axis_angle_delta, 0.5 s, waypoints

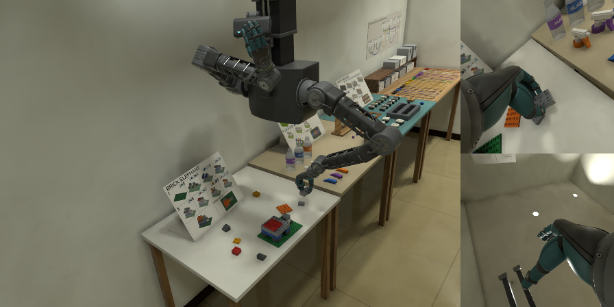R 396 159 1701, 11 -41 91, 63 73 25, 96, tips 15 -12 123, 21 106 124, 4 106 125, -13 107 122. L 3 140 829, -1 0 -100, 9 100 0, 27, tips 15 -25 124, 24 -67 125, 7 -67 125, -10 -41 59. Base. Camera 1350 999 1862, -62 -64 -44, -68 73 -11

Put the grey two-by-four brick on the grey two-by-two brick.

right position: 0.0 0.0 0.0; thumb: 0.0 0.0 0.0
left position: 12.2 1.6 2.7; rotation: -0.02 0.02 1.00 2.1; gripper: 1.2; thumb: 0.2 -1.9 -0.5; index: -0.1 0.8 -0.2; middle: 0.0 0.9 -0.3; ring: 0.0 -0.2 -0.4
base: 0.0 0.0 0.0
